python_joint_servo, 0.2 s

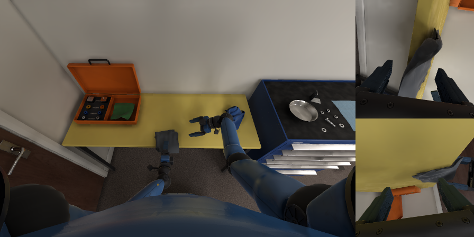R joints 7 23 50 56 -82 -106, 555 -89 60, 6 82 -56, -100 8 0, 90. L joints -43 -12 71 -94 -39 24, 444 71 -1, 93 -1 -36, 36 0 93, 85. Torso joints 774. Base. Head 0 57. Camera 100 0 887, 54 0 -84, 0 -100 0
right.servo_j([0.123, 0.393, 0.871, 0.985, -1.435, -1.851])
right.gripper.move(0.090)
left.servo_j([-0.745, -0.214, 1.241, -1.647, -0.682, 0.414])
left.gripper.move(0.085)
torso.move(0.774)
base.move(0.000, 0.000, 0.000)
head.move(0.000, 1.001)

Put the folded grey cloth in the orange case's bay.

left.servo_j([-0.713, -0.197, 1.230, -1.659, -0.652, 0.414])
left.gripper.move(0.073)
